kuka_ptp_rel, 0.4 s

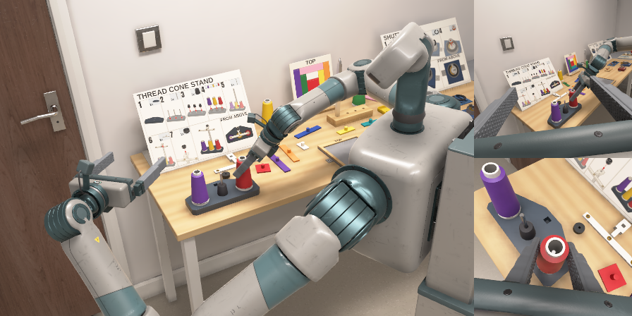R joints 81 42 -94 122 -136 69 70, 643 -122 90, 58 20 -79, 33 -94 0, 46. L joints 32 45 18 106 -63 83 -30, 556 340 395, 36 -93 -9, -93 -37 3, 128. Torso joints 630. Base. Camera -315 947 1019, 57 -63 -52, -76 -64 -6

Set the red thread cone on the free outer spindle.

R: PTP_REL {A1 0.08, A2 -0.20, A3 -0.02, A4 0.23, A5 -0.13, A6 0.76, A7 0.40}
R: GRIP(61.9)
L: PTP_REL {A1 -0.03, A2 0.01, A3 0.06, A4 0.05, A5 0.03, A6 0.00, A7 0.02}
